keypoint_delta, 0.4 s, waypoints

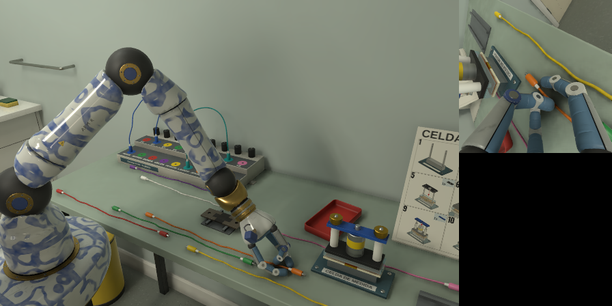R 109 607 691, 60 69 -40, -57 72 39, 23, tips 0 22 119, 16 8 147, -16 8 146. Base. Camera 626, -2 41 91, 100 5 0

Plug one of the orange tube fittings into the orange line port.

R500503500505495497496506503t500499500i501509502m498506502 B500500500
